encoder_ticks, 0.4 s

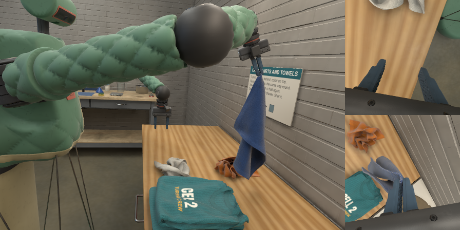R joints 107 32 -86 88 -99 89 -17, 918 -101 1371, 44 -1 -90, 86 -29 42, 4. L joints 107 64 -121 131 84 -73 -25, 570 298 1002, 0 0 -100, -100 1 0, 60. Torso joints 754. Base. Camera 418 -908 1387, 17 95 -24, 98 -16 7
3261,2409,1072,3051,924,3061,1859,4,3266,2779,669,3541,3008,1217,1767,60,754,0,0,2048

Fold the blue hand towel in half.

3289,2402,1083,3077,932,3082,1819,6,3266,2778,669,3541,3008,1216,1767,60,754,0,0,2048
